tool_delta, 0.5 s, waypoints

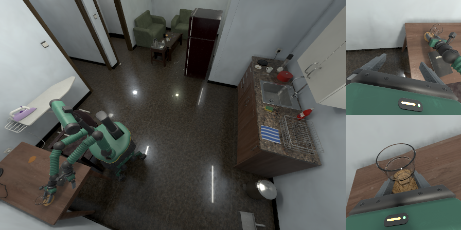R -1289 1552 15, -35 59 -73, -90 0 43, 62. L -949 1311 143, -29 87 -41, -82 0 57, 110. Base. Camera 2339, 0 82 57, 100 0 0

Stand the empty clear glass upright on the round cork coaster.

R498500501499500500519 L499500500 B500501500
